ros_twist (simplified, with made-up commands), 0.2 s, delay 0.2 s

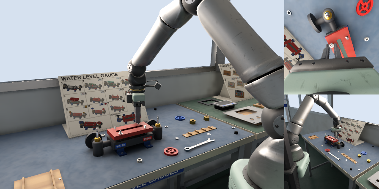R 443 -349 949, 0 0 -100, -28 96 0, 14. Camera 321 472 1262, 12 -96 -24, -99 -12 0

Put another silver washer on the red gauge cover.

twist: {linear: {x: -0.002, y: 0.004, z: -0.001}, angular: {x: 0.00, y: 0.00, z: 0.00}}
gripper: {position: 0.009}
